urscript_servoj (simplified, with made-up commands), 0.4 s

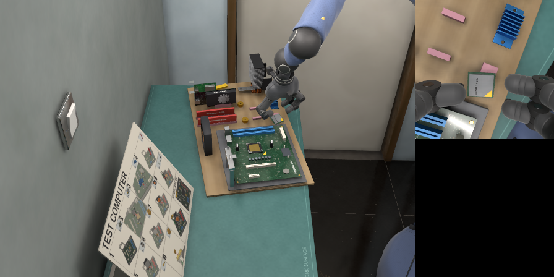R joints 131 17 -128 106 -74 26 -44, 739 -141 850, 3 -27 -96, -86 -49 11, 39, tips 0 -32 159, 15 30 160, -15 30 160. Torso joints 425. Base. Camera 830 1217 1939, 8 -74 -67, -100 -9 -3
servoj([2.2810, 0.3036, -2.2382, 1.8536, -1.2859, 0.4498, -0.7668])
rq_move(190)
set_thumb([0.000, -0.032, 0.159])
set_index([0.015, 0.030, 0.160])
set_middle([-0.015, 0.030, 0.160])
set_torso([0.425])
set_base([0.000, 0.000, 0.0000])

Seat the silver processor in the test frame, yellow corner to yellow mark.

servoj([2.2537, 0.3048, -2.2522, 1.8761, -1.2494, 0.3976, -0.7358])
set_thumb([0.000, -0.031, 0.159])
set_base([0.000, 0.000, -0.0005])
